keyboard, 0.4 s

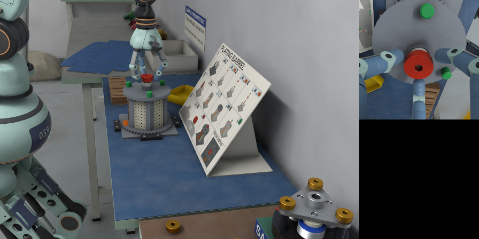R -90 386 1132, 0 100 1, -99 0 15, 46, tips 0 -31 147, 27 15 146, -27 15 147. Base. Camera 556, 1 43 90, 100 -3 0

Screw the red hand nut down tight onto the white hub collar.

> e4 x12 thumb 0 8 0 index -5 -2 0 middle 7 -4 0
